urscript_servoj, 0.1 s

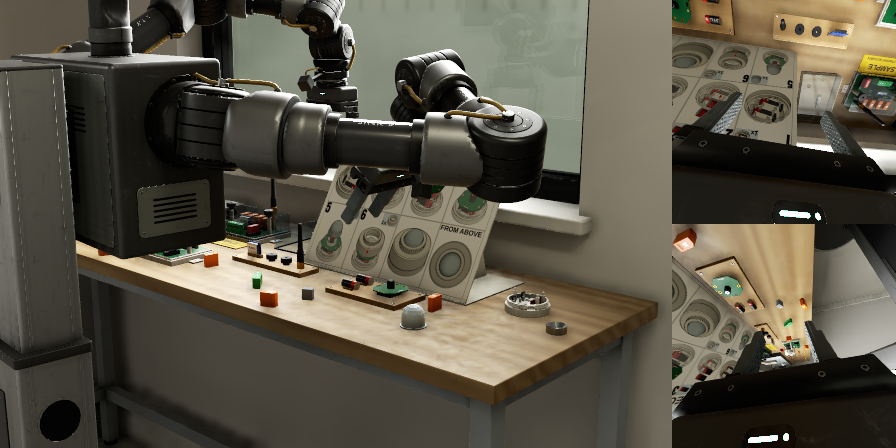R joints 80 55 -62 133 -72 19 79, 396 -182 192, -4 60 -80, -100 -9 -1, 56. L joints 122 9 -124 74 -72 38 152, 607 152 247, 0 0 -100, 0 100 0, 110. Torso joints 734. Base. Camera -607 -1326 526, 62 75 -23, 77 -64 -1
servoj([1.3954, 0.9593, -1.0747, 2.3195, -1.2628, 0.3288, 1.3740]) # right
rq_move(126) # right
servoj([2.1319, 0.1507, -2.1652, 1.2933, -1.2503, 0.6655, 2.6534]) # left
rq_move(0) # left
set_torso([0.734])
set_base([0.000, 0.000, 0.0000])

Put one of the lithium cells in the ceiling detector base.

servoj([1.5429, 0.7232, -1.3397, 2.2272, -1.3015, 0.1610, 1.4537]) # right
rq_move(181) # right
servoj([2.1284, 0.1538, -2.1624, 1.2995, -1.2478, 0.6589, 2.6585]) # left
set_torso([0.737])
set_base([0.000, 0.000, -0.0002])
